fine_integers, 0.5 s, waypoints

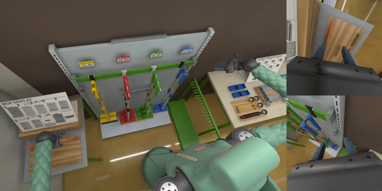R 563 -586 472, 65 30 -70, 43 -90 0, 60. L 656 727 190, 2 -4 -100, -99 15 -2, 50. Base. Camera 295 339 1355, 32 -27 -91, -48 -87 9
56343,-58650,47205,-26821,-6010,-11311,5980,65612,72665,18972,20356,-23764,612,5025,0,0,0

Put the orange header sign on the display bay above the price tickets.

56358,-58650,47190,-26819,-6005,-11304,5980,65584,73970,17549,19096,-24920,25,5025,4,-13,1
